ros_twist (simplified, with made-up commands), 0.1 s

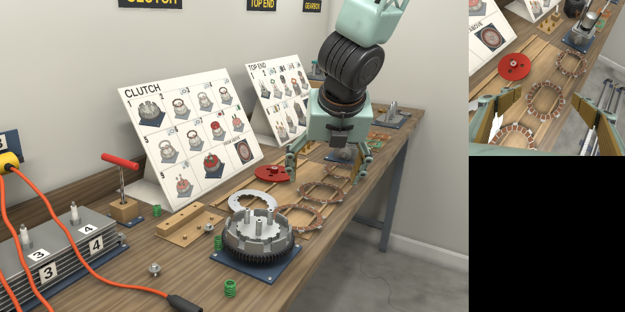R 744 -449 878, 21 -43 -88, -89 -45 1, 135. Camera 481 374 1250, 50 -79 -36, -84 -54 2

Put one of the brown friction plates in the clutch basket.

twist: {linear: {x: -0.006, y: 0.004, z: -0.061}, angular: {x: 0.00, y: 0.00, z: 0.00}}
gripper: {position: 0.131}
